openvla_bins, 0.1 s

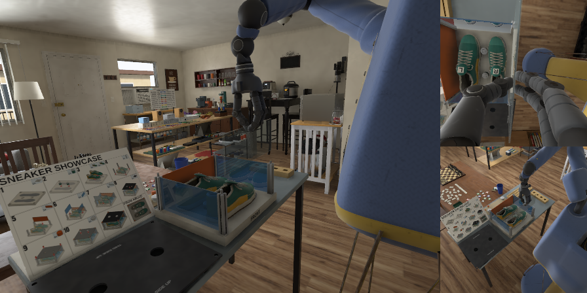R 105 -74 838, 12 97 22, 80 4 -60, 0, tips 0 -10 176, 15 11 177, -15 10 177. Base. Camera 476, -4 -97 -23

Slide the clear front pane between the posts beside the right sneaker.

129 135 126 128 128 128 0 128 128 128 128 128 128 128 128 128 128 128 128
